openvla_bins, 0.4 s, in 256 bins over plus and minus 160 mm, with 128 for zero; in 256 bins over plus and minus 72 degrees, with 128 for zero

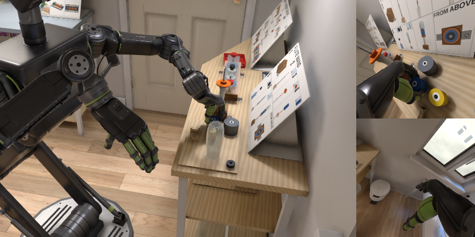R -106 76 771, -3 81 59, 91 27 -32, 96, tips 15 -12 123, 21 106 124, 4 106 125, -13 107 122, -28 104 102. L 135 9 1313, -3 81 59, -73 39 -57, 35, tips 15 -20 124, 24 -69 125, 6 -70 125, -10 -40 63, -21 -39 57. Base. Camera 1623, 3 -81 -59

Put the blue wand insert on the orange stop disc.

128 128 128 128 128 128 255 128 128 128 128 128 128 128 128 128 128 128 128 128 128 128 110 88 102 127 145 141 52 128 127 128 128 129 128 128 129 127 128 128 126 128 128 127 128 128 128
